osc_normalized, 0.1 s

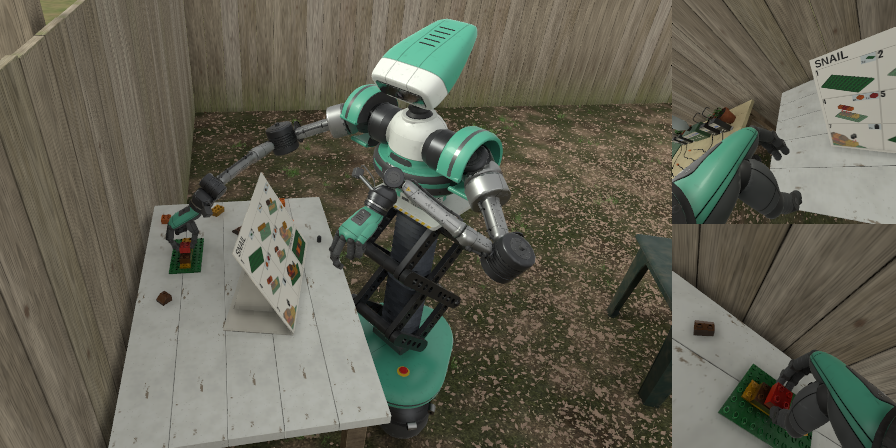R 663 -343 63, 0 1 -100, 88 -47 -1, 26, tips 15 25 124, 23 66 125, 5 65 125, -10 42 56, -22 41 51. L 462 192 264, 0 0 -100, -100 0 0, 53, tips 15 -13 124, 24 -81 126, 6 -81 125, -10 -40 66, -21 -39 60. Base. Camera 1129 892 1001, -55 -63 -55, -77 63 5

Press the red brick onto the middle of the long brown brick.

[0.001, -0.002, -0.011, 0.000, 0.000, 0.000, 0.78, 0.000, 0.000, 0.000, 0.000, 0.000, 0.000, 0.000, 0.000, 0.000, 0.000, 0.000, 0.000, 0.000, 0.000, 0.000, 0.000, 0.000, 0.000, 0.000, 0.000, 0.000, -0.09, 0.000, 0.000, 0.000, 0.000, 0.000, 0.000, 0.000, 0.000, 0.000, 0.000, 0.000, 0.000, 0.000, 0.000, 0.000, 0.000, 0.000, 0.000]
